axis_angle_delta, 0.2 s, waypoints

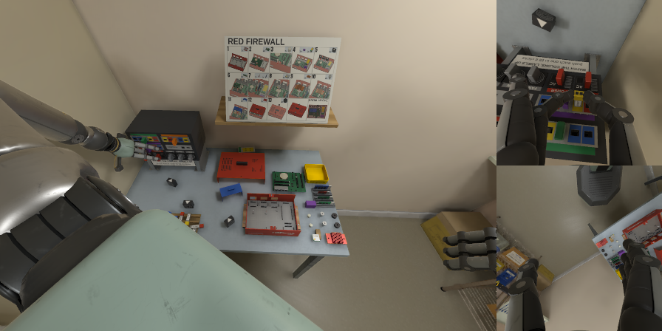R 383 -270 1329, 0 0 -100, 0 100 0, 126, tips 0 -75 145, 23 74 147, 0 74 147, -23 74 147. L 315 774 1060, 46 24 -85, -52 85 -5, 10, tips 0 14 144, 23 -86 142, 0 -14 146, -23 -82 144. Base. Camera 117 45 1656, 53 36 -76, 56 -83 0

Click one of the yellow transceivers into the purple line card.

right position: 0.0 0.0 0.0; rotation: 0.75 -0.67 0.01 0.1
left position: 0.6 0.3 0.0; rotation: 0.73 0.69 0.00 0.5; gripper: 0.0; thumb: 0.0 -1.0 -0.4; index: 0.0 -0.3 -0.2; middle: 0.0 1.5 -0.6; ring: 0.0 0.0 0.0
base: 0.0 0.0 0.0
